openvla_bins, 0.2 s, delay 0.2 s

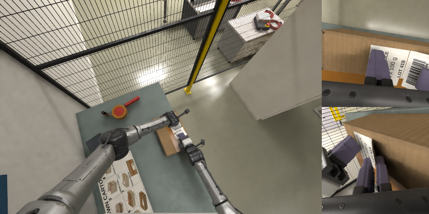R 133 190 868, -32 -49 81, 22 79 57, 8. L 110 107 902, 31 22 92, 39 86 -34, 0. Base. Head 0 69. Camera 1862, 0 -36 -93

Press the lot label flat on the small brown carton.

130 132 126 128 128 128 36 128 128 128 128 128 128 0 128 128 128 128 128
